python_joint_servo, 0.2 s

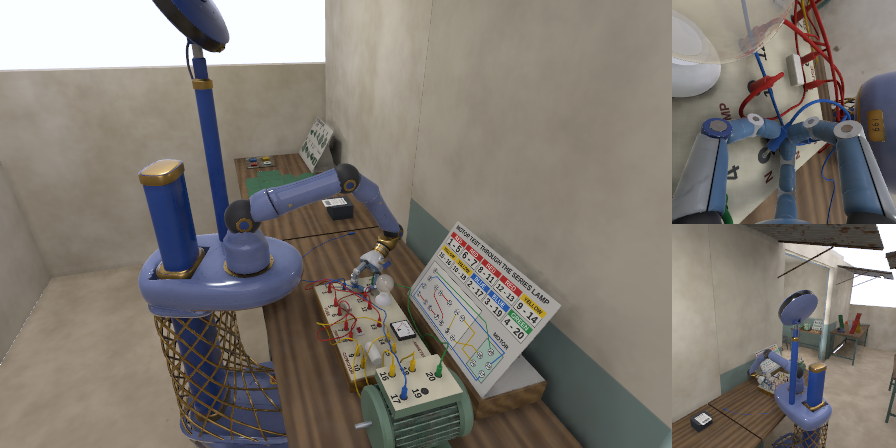R joints -18 68 8 79 -27 88 -129, 413 56 66, -54 -62 -57, -84 35 41, 7, tips 0 -13 132, 8 8 131, -6 8 130. Torso joints 585. Base. Camera 387 -1017 909, -4 88 -48, 100 5 1
arm.servo_j([-0.317, 1.187, 0.144, 1.383, -0.473, 1.538, -2.252])
arm.gripper.move(0.007)
arm.move_thumb(0.000, -0.013, 0.132)
arm.move_index(0.008, 0.008, 0.131)
arm.move_middle(-0.006, 0.008, 0.130)
torso.move(0.585)
base.move(0.000, 0.000, 0.000)

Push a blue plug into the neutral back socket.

arm.servo_j([-0.331, 1.197, 0.141, 1.358, -0.477, 1.558, -2.250])
arm.gripper.move(0.000)
arm.move_thumb(0.000, -0.002, 0.126)
arm.move_index(-0.001, -0.001, 0.123)
arm.move_middle(0.001, -0.001, 0.123)
